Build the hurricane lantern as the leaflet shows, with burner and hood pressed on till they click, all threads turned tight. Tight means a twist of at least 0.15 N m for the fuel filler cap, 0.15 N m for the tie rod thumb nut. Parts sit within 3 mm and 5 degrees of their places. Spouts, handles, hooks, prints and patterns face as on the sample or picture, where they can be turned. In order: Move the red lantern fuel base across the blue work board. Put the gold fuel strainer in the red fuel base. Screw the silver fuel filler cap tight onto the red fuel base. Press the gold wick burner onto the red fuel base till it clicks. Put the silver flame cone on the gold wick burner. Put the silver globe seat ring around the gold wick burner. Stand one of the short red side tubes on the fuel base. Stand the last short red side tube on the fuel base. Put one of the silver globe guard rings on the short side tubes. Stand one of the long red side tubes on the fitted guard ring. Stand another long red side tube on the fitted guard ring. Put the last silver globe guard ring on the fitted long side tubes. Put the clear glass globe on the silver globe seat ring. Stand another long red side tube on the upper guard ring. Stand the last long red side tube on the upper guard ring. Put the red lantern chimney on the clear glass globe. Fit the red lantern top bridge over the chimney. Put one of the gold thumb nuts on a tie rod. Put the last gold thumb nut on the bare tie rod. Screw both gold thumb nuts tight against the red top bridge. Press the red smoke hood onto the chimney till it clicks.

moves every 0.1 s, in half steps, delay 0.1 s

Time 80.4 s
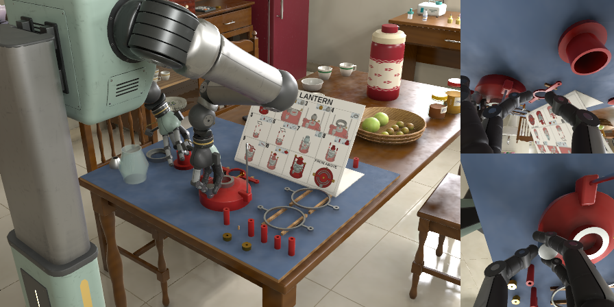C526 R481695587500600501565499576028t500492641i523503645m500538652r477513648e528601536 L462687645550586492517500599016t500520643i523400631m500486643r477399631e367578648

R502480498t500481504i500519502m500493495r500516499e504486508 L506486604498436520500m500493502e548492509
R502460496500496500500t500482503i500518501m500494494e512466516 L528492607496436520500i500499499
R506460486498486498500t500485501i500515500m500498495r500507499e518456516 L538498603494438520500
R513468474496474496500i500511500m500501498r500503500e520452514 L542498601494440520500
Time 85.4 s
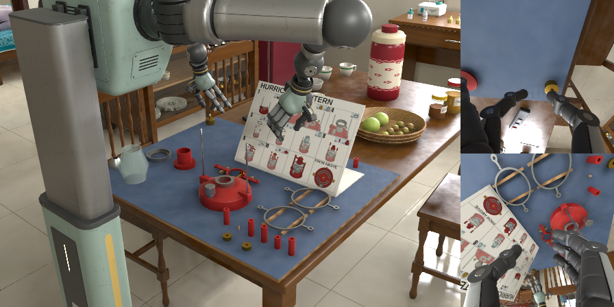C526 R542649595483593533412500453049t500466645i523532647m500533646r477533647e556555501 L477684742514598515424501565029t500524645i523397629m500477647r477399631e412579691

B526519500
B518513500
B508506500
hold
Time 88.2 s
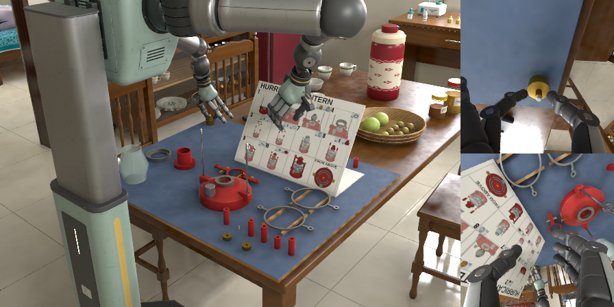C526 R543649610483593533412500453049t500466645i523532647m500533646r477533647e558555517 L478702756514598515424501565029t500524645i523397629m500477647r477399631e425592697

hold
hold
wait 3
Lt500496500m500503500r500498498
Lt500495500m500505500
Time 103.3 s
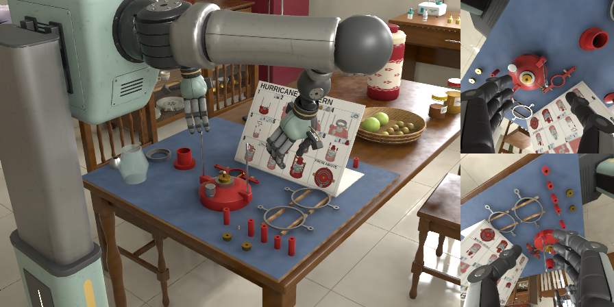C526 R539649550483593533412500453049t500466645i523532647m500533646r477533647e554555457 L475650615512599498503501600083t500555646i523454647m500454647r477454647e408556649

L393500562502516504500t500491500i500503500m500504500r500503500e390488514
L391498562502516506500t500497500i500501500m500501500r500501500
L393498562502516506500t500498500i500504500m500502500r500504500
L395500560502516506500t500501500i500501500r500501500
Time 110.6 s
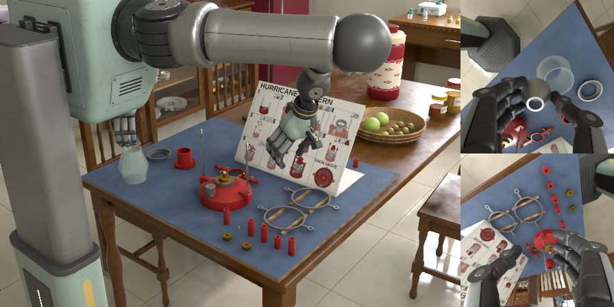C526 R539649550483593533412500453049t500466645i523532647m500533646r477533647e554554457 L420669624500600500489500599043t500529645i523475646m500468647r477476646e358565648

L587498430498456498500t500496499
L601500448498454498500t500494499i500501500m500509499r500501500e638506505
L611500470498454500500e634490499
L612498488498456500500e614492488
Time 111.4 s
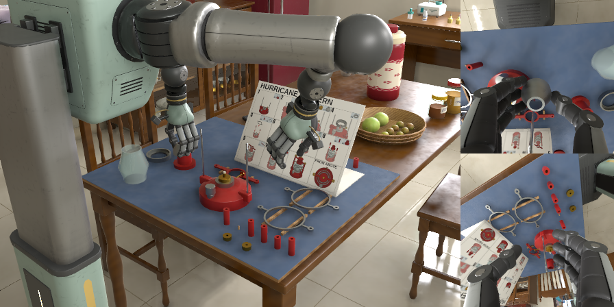C526 R539649550483593533412500453049t500466645i523532647m500533646r477533647e554554457 L465669606501600498430502572043t500529645i523475647m500469647r477476646e410570647

L610514496500460498500m500508499
L596530496500466498500t500493499i500501500m500509499r500501500
L566552497500476498500t500492498i500502500m500510498
L532566499500488498500
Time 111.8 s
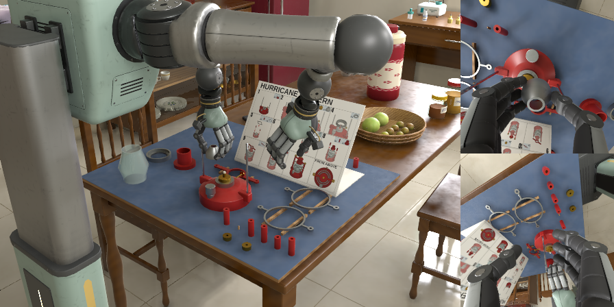C526 R539649550483593533412500453049t500466645i523532647m500533646r477533647e554554457 L490672604502600498413503549043t500530645i523475646m500469647r477475646e430571638

L510560500m500509498e510548478
L498542502502498498500t500494499m500508499
L496520500i500501500
L496506500t500495499r500499500
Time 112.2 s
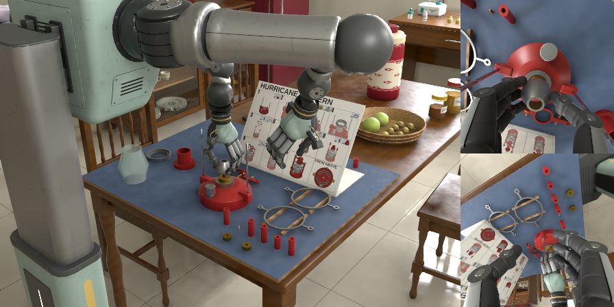C526 R539649550483593533412500453049t500466645i523532647m500533646r477533647e554554457 L494685604502600499410503543043t500529645i523475646m500468647r477476646e433580633

hold
Li500501500m500507498
Lt500496499
hold
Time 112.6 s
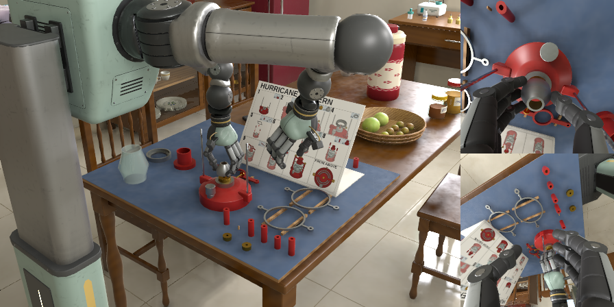C526 R539649550483593533412500453049t500466645i523532647m500533646r477533647e554554457 L494685604503600499410503543043t500529645i523475646m500468647r477475646e433580633

L496498500m500509498
L494498500t500494499
Lt500493499m500510499r500501500
Li500502500
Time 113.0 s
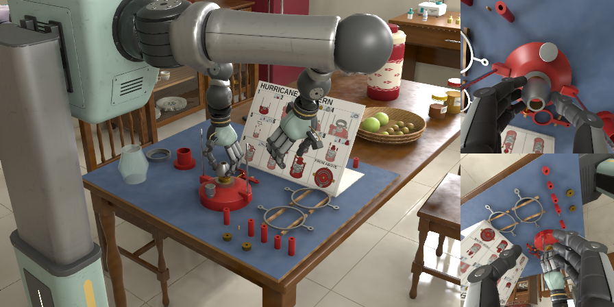C526 R539649550483593533412500453049t500466645i523532647m500533646r477533647e554554457 L494685604503600499410503543043t500530645i523475646m500469647r477475646e433580633

hold
Lt500494499i500501500m500508499
L498502500t500496499i500500499m500507498r500499500
L500506500502500502500i500499500m500506499
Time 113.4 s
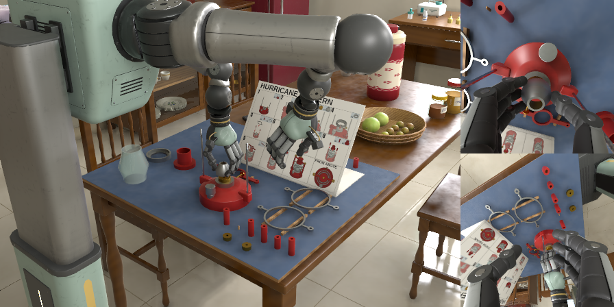C526 R539649550483593533412500453049t500466645i523532647m500533646r477533647e554554457 L494685604503600499410503543043t500530645i523476646m500469647r477476646e433580633

L500508500502500504500t500497500r500498501
L500510500t500497499r500499500
L498510500t500496499m500507498
L498508500
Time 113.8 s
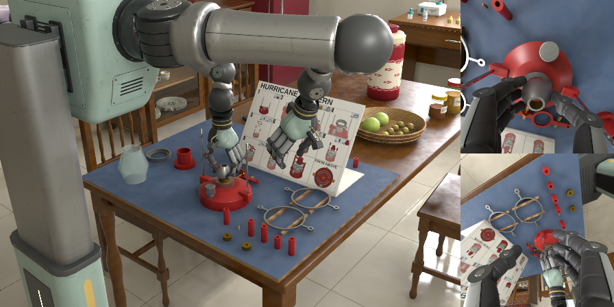C526 R539649550483593533412500453049t500466645i523532647m500533646r477533647e554554457 L494688605501600500410501543044t500530645i523475646m500469647r477475646e434582631

L498508500t500495499m500508499
L496508500t500494499i500501500m500508499r500501500
L496510500t500493499i500502500
L498512500m500509498
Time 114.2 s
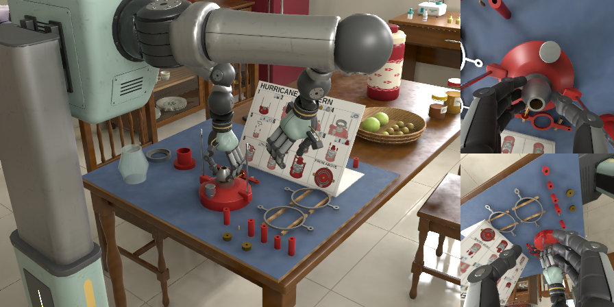C526 R539649550483593533412500453049t500466645i523532647m500533646r477533647e554554457 L494690605501600500410501543043t500530645i523475646m500469647r477475646e435583631

L498510500t500494499m500508499
Lt500496499i500500499m500507499r500499500
Li500499500m500506499
Lt500497499
Lr500499500
Rt500497501i500504501m500502501r500504501
Rt500487504i500517502m500512503r500516502
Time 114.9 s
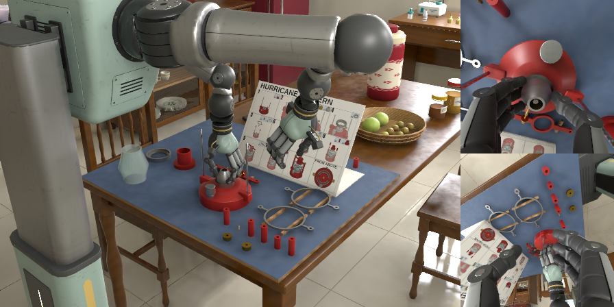C526 R539649550483593533412500453050t500466645i523533647m500533647r477534647e554554457 L495692605501600500410501543044t500530645i523475646m500469647r477474646e435584630

Rt500476504i500542498m500526503r500542498
Rt500468501i500557487m500534500r500557487
Rt500471498i500544486m500529497r500544486
Rt500481497i500527486r500525487
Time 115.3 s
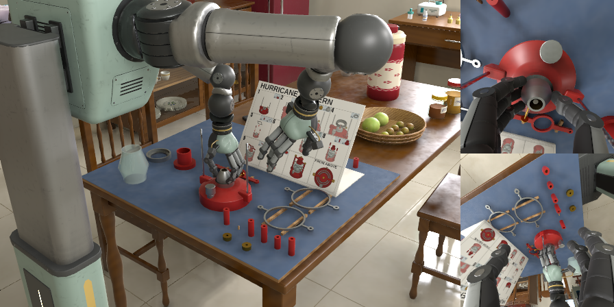C526 R539649550483593533412500453104t500441649i523581643m500563650r477582643e554554457 L495692605501600500410501543044t500530645i523475646m500469647r477474646e435584630

Rt500488497i500515490r500515489
Ri500509493
Ri500505496
R494512496502492500500t500502499m500497500 Lt500498500m500503500
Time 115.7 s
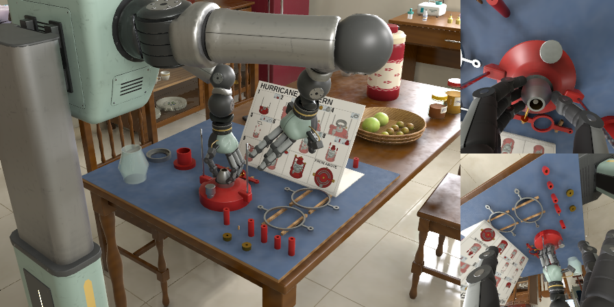C526 R539649550483593533412500453126t500426646i523602630m500574647r477602630e554554457 L495692605501600500410501543044t500530645i523475646m500469647r477474646e435584630

R492536488504478502500t500506500m500493500 Lt500501500m500501500
R488564476504462504500t500509499m500491499 Li500499500m500499500r500499500
R485590468506446504500t500510499m500490499 Lt500501500
R483604464508436506500t500509499m500490499 Lt500501500i500498500m500499500r500498500
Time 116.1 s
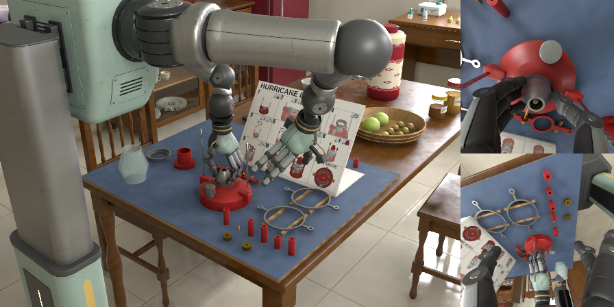C526 R537660546474591531424500435114t500433645i523601630m500565647r477603629e554557458 L494692605501600500410501543046t500531645i523474646m500468647r477474646e435584630

R481612462508432508500t500508500m500490500 Lt500502500i500498500m500499500r500498500
R481604464506436508500t500507500m500490500 L498486500t500505500i500494500m500495500r500494500
R483590468504444508500t500506500m500489500e507550566 L496462500t500508500i500489500m500493499r500491500
R486568478504460506500t500507499m500488500e501550550 L496432500t500510500i500487500m500490499r500488500
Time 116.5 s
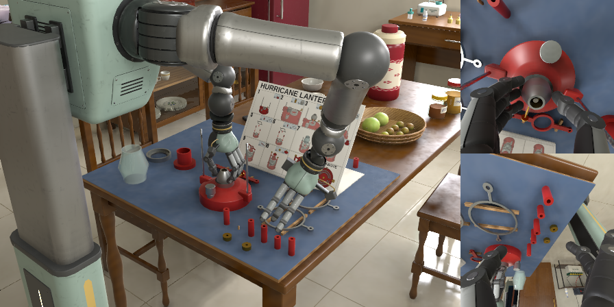C526 R533686537454587515469500405090t500443645i523601630m500551646r477603629e558568474 L494688605501600500410501543054t500535645i523468647m500463647r477468646e434582631

R488550486502476502500t500507499m500488500 L498406500t500512500i500487500m500489500r500487501
R492532492500488500500t500508499m500488500 L498388498t500512500i500488500m500489500r500487500e502430520
Rt500508500m500489500 L498382498t500513500i500488500m500489500r500488500e508402516
R500500500t500509500m500489500 L490388506t500513500i500488500m500489500r500488500e502394514
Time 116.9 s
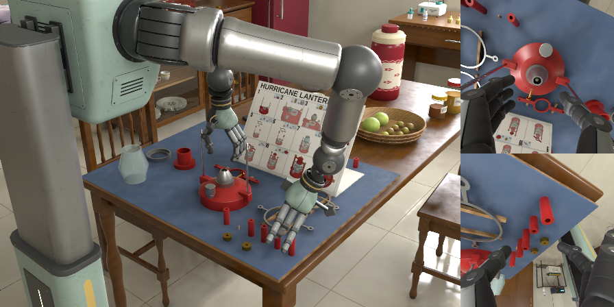C526 R531694535451587510480500402071t500450645i523601630m500538646r477603629e558573479 L494669604501600500410501543076t500546645i523455647m500452647r477455647e433572635

Rt500509500m500489500e500500504 L480390520500502500500t500513500i500488500m500488500r500488500e486390516
Rt500509500m500495500 L463414541500504500500t500512500i500488500m500488500r500488500e462410523
Rt500510500m500495500 L443444565500506502500t500510500i500490500m500491500r500491500e435442535
Rt500511500 L428472583500508502500m500496500r500494500e421472538
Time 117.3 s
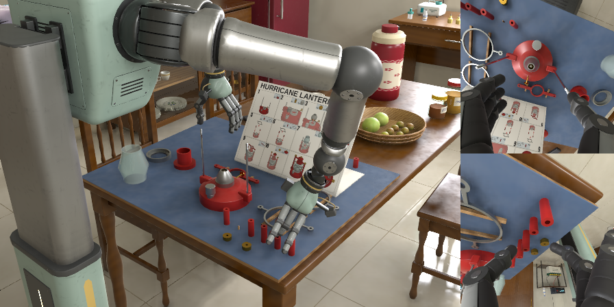C526 R532694535451587510480500402051t500459645i523601630m500528646r477603629e558573479 L489648611502600500411501545105t500560646i523440647m500438647r477440647e429550640

Rt500512500 L422490588500510502500t500504499m500500499e415486536
Rt500504500i500501499m500493499r500499500 L422498588500510500500e413490530
Rt500515496i500499501m500475491r500496503 L422498588500510500500e411492526
Rt500502500i500501499m500501500r500501500 L424502587500508500500e420498518
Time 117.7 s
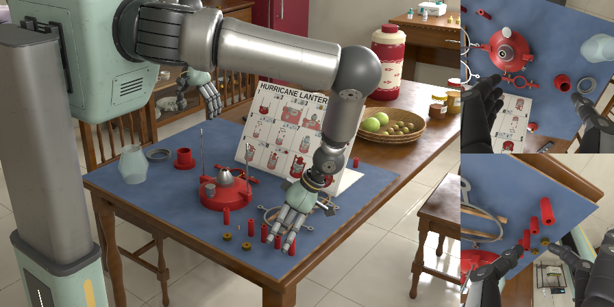C526 R532694535451587510480500402029t500471644i523601631m500517644r477601630e558573479 L470645633501600500415501552111t500565645i523436647m500437646r477436647e404544650

Rt500502500m500504501 L424512587500508502500e424502514
Ri500502498m500513504 L426528585500508502500e434518511
Rt500500501 L432548579502508500500e440534509
L439570569502508500500e460542505
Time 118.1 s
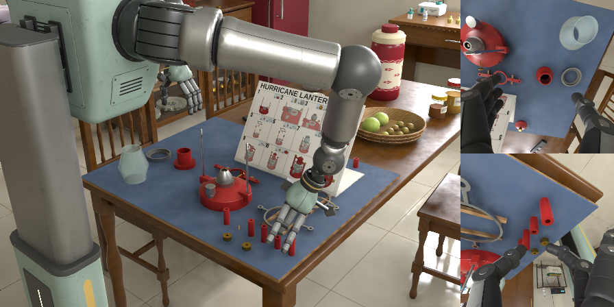C526 R532694535451587510480500402033t500473644i523601631m500523646r477603629e558573479 L455652652501600500418501557111t500565645i523436647m500436646r477436647e388548652

Ri500503497 L445582561502506500500e472544503
L451586557502506500500e486544502
L451590555500506500500e494542500
L453590553500506498500
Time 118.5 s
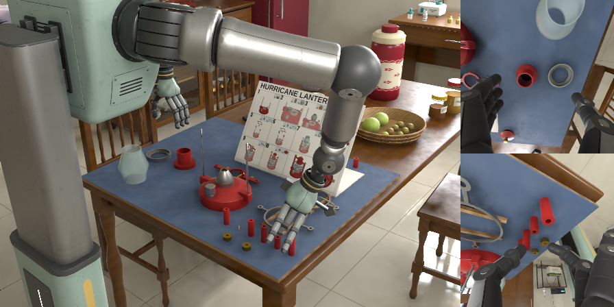C526 R532694535451587510480500402033t500473645i523601631m500525646r477603629e558573479 L445668664501600500421500561111t500565645i523436647m500436646r477436647e384555653

L451590555502504498500
L453582551502504500500
L461570543502504500500
L471556531502504500500e506548492
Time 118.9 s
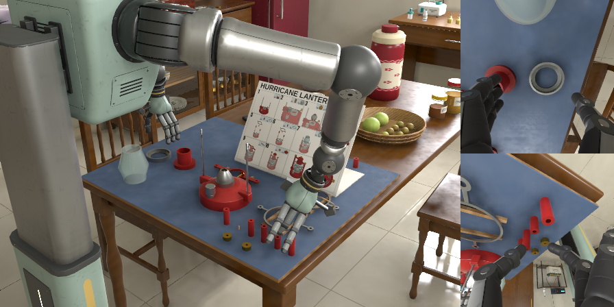C526 R532694535451587510480500402033t500474645i523601631m500525646r477603629e558573479 L435688676501600500423500564111t500565645i523436647m500436646r477436647e383565652

L482544518e506540492
L490530506
hold
hold
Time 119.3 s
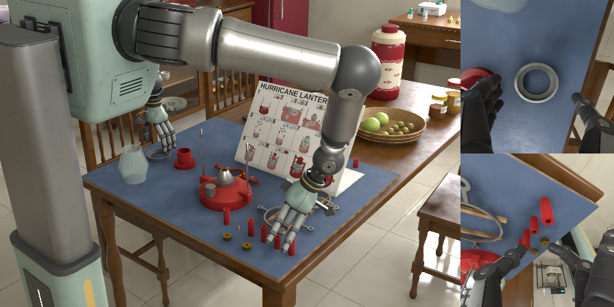C526 R532694535451587510480500402033t500474645i523601631m500525646r477603629e558573479 L432697680501600501424500565111t500565645i523436647m500436646r477436647e385573651

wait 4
L500498498
R500498500
hold
hold
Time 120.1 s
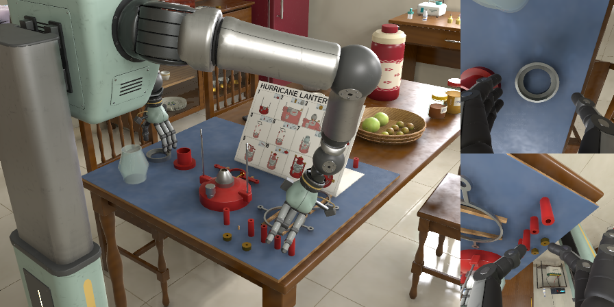C526 R532694535451587510480500402033t500474645i523601631m500525646r477603629e558573479 L432696680501600501424500565111t500565645i523436647m500436646r477436647e385573651

hold
L500516498
L500532498
L498538498
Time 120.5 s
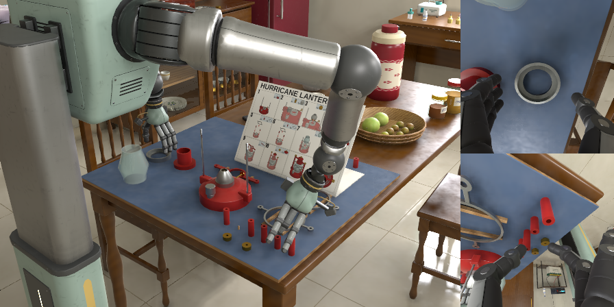C526 R532694535451587510480500402033t500474645i523601631m500525646r477603629e558573479 L433700680501600501424500565111t500565645i523436647m500436646r477436647e386576650

L498536500500500498500
L498532498
L498522498
L498510498
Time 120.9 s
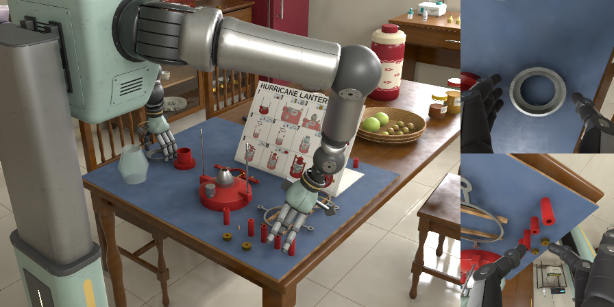C526 R532694536451587510480500402033t500474645i523601631m500525646r477603629e558573479 L433707680501600501424501565111t500565645i523436647m500436646r477436647e389581649

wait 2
Lt500497500i500501499m500503500r500501499
Lt500493500i500504499m500506500r500504499
Lt500490500i500507500m500509500r500507500
Lt500490500i500509500m500510500r500509500
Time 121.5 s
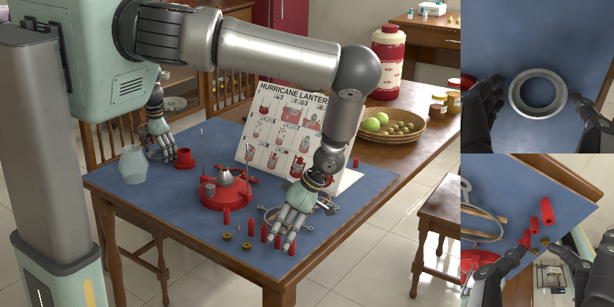C526 R532694535451587510480500402033t500474645i523601631m500525646r477603629e558573479 L433708680501600501424500565106t500563645i523438646m500439646r477438646e389581649

Lt500492500i500511500m500506500r500511500
Lt500494500i500505500m500506500r500505500
Lt500495500i500505500m500505500r500505500
Lt500503501i500501501m500503501r500502501
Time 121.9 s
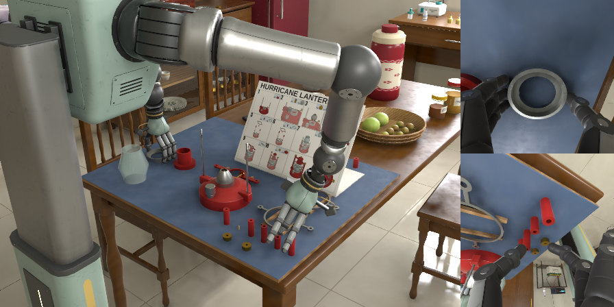C526 R532694535451587510480500402033t500474645i523601631m500525646r477603629e558573479 L433708680501600501424500565088t500554645i523448646m500448646r477448646e389581649

Lt500498502i500504501m500505501r500504501
Lt500491501i500506500m500508500r500506500
Lt500488501i500507500m500507500r500506500
Lt500485500i500509500m500511500r500509500
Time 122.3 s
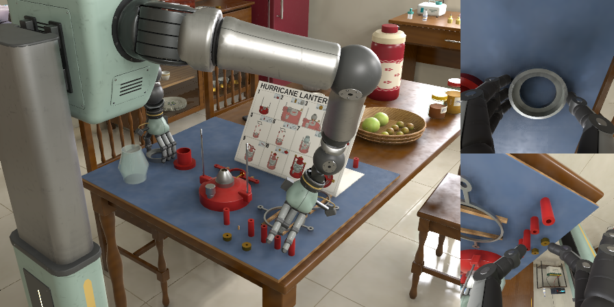C526 R532694535451587510480500402033t500474645i523601631m500525646r477603629e558573479 L433708680501600501424500565086t500553646i523453647m500449646r477453647e389581649

Lt500485499i500508500m500513500r500508500
Lm500514500
Lt500487500m500513500
R498502500 L500496498t500491500i500504500m500510500r500505500
R498516502 L502478496t500494500i500503500m500508500r500503500
R496530504 L506454492500502500500t500495500i500501500m500507500r500502500
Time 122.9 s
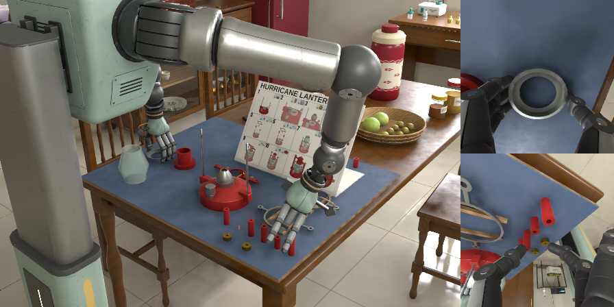C526 R532694536451587510480500402033t500474645i523601631m500525646r477603629e558573479 L433707680501600501424500565085t500553645i523455647m500450647r477455647e389581649

R496536502 L516434478500506500500t500496500r500501500
R498538498 L527420463500508500500t500497500m500506500e490448512
R498532498 L535408455500508500500t500498500e498440512
R500524498 L539402451500510500500i500500499m500505500e500444510
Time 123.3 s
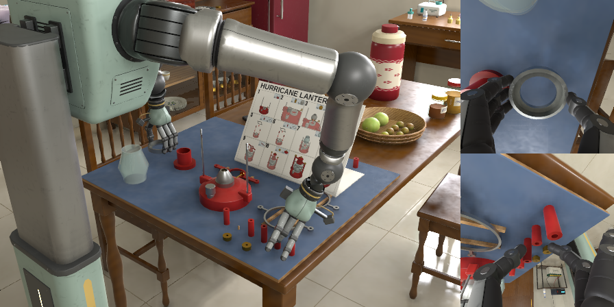C526 R531702536451587510480500402033t500474645i523601631m500525646r477603629e557578483 L436695675502600501427501568086t500555645i523455647m500450647r477455647e385572651

R500512498 L539400449500510500500t500498500r500500499
L539400451498510502500
L539398451498510502500
L539402451500508500500m500504500
